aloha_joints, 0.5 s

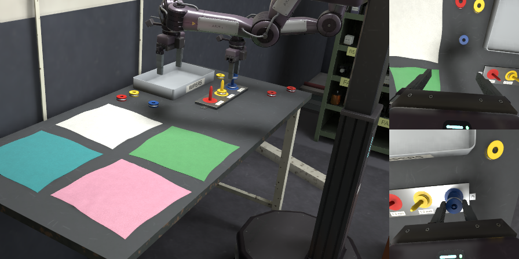R joints 3 -1 -12 80 5 -83 8, 456 -144 70, 0 0 -100, -1 -100 0, 39. L joints 22 -4 23 76 -65 -103 44, 523 267 184, 0 0 -100, 0 -100 0, 110. Torso joints 942. Base. Camera -303 1568 671, 43 -80 -43, -86 -51 8
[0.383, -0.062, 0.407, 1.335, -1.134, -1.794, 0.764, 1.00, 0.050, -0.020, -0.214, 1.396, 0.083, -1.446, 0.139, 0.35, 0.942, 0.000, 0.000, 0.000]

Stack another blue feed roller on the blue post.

[0.383, -0.063, 0.407, 1.335, -1.134, -1.794, 0.764, 1.00, 0.056, -0.023, -0.210, 1.352, 0.081, -1.408, 0.138, 0.28, 0.942, 0.000, 0.000, 0.000]
